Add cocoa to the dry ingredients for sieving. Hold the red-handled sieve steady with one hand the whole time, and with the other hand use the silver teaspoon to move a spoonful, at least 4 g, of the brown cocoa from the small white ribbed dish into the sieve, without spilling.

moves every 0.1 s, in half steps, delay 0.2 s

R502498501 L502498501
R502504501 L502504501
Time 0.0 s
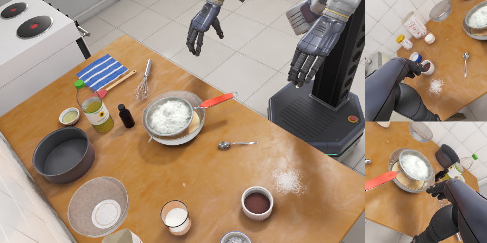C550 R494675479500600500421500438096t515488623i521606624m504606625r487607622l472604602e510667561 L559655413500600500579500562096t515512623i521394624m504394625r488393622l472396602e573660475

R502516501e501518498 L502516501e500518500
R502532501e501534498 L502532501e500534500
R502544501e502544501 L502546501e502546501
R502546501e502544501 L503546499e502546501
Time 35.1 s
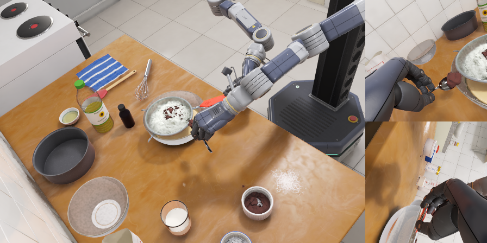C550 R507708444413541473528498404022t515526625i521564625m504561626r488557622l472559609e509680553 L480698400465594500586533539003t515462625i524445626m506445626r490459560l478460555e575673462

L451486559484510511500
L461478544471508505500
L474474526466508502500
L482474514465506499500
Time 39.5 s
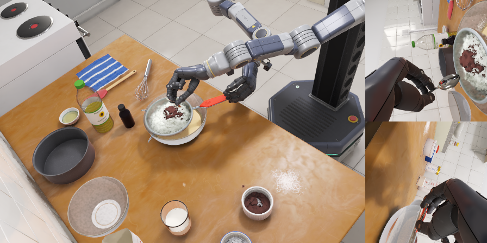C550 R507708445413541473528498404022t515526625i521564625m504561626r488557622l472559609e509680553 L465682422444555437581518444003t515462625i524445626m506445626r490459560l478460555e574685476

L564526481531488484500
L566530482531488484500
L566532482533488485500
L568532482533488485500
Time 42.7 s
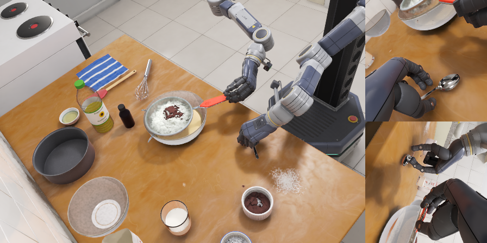C550 R507708444413541473528498404022t515526625i521564625m504561626r488557622l472559609e509680552 L522728409495599509599504512023t515472624i524434626m506434625r490459565l478460558e584701469

L499500502l501501501
hold
hold
hold
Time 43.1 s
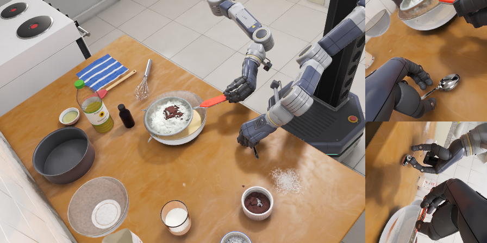C550 R507708444413541473528498404022t515526625i521564625m504561626r488557622l472559609e509680552 L522728409495599509599504512023t515472624i524434626m506434625r490460566l478461559e584701469

Rt500502499i500499500m500499499 L502490501e493490500
Rt499500500i500499500m500499500 L502480501
Rt500498500i500502500m500502500r500502500l500502500 L503470502
Rt500497500i500503500m500503500r500503500l500503500 L506464502
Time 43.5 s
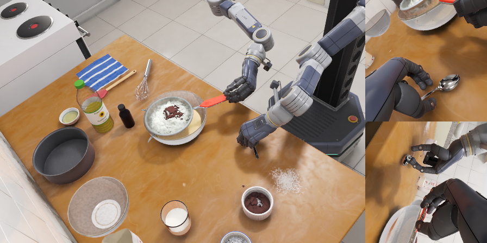C550 R507708444413541473528498404022t515526625i521564625m504561626r488557622l472559609e509680552 L521728409495599509599504512023t515472624i524434626m506434625r490460566l479461559e584700469

R510496504t500496500i500505500m500505500r500505500l500505500 L509460501
R519490507t500493500i500509500m500512500r500513500l501510500 L513456499
R529482514t500492500i500510500m500513500r500517500l500515500e499488494 L520458498
R534472521t500495500i500506500l500512500 L527460498
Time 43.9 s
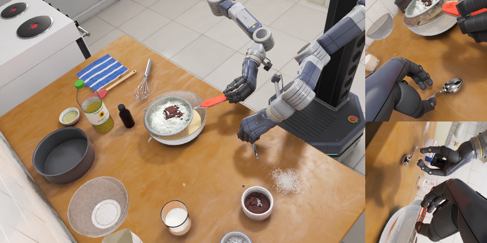C550 R507708445413541473528498404028t515523625i521568625m504564626r488561622l472562609e509680552 L522721409495599509599504512023t515472624i524434626m506434625r490460566l479461559e582697469

R524462534i500503500l500509499 L531462496
R507454545 L534462495
R498454548l500502500 L530466498
R493458545 L526472500
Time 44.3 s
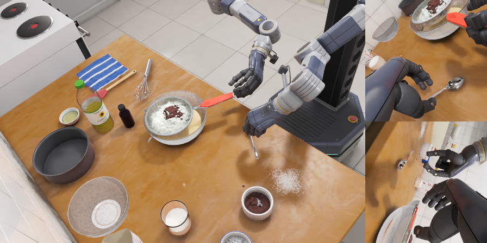C550 R513702449413541473529498404046t514516625i521577625m504577626r488577622l472578609e508677553 L527712408495599509599504512023t515472624i524434626m506434625r490460566l479461559e582695467

R493468533 L522478499
R496480521 L515484498
R499490509 L510490499
R502496504 L504496500
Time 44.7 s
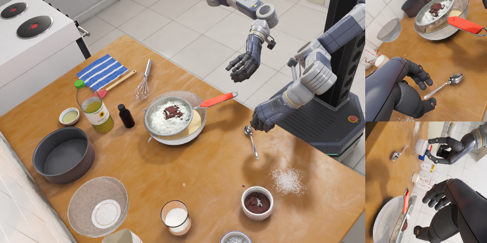C550 R512694458413541473529498404046t514516625i521577625m504577626r488578622l472580609e506673561 L533706407495599509599504512023t515472624i524434626m506434625r490460566l479461559e581694465

R502498501
hold
hold
hold
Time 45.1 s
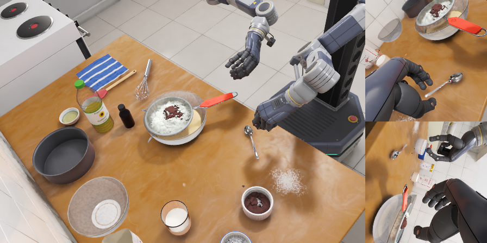C550 R512692460413541473529498404046t514516625i521577625m504577626r488578622l472580609e505672562 L534705407495599509599504512023t515472624i524434626m506434625r490460566l479461559e581693465

hold
hold
hold
hold
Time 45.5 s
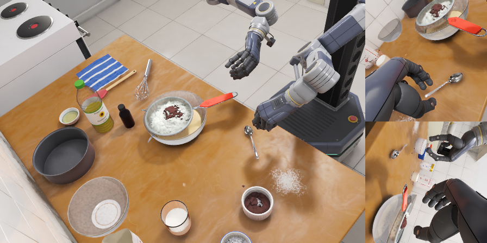C550 R512692460413541473528498404046t514516625i521577625m504577626r488578622l472580609e505672562 L534705407495599509599504512023t515472624i524434626m506434625r490460566l479461559e581693465

hold
hold
hold
hold
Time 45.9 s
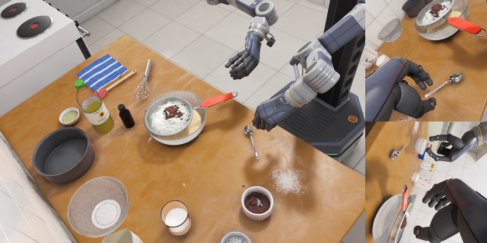C550 R512692460413541473528498404046t514516625i521577625m504577626r488578622l472580609e505672562 L534705407495599509599504512023t515472624i524434626m506434625r490460566l479461559e581693465

hold
hold
hold
hold
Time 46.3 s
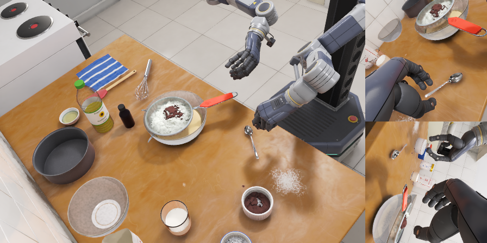C550 R512692460413541473528498404046t514516625i521577625m504577626r488578622l472580609e505672562 L534705407495599509599504512023t515472624i524434626m506434625r490460566l479461559e581693465

hold
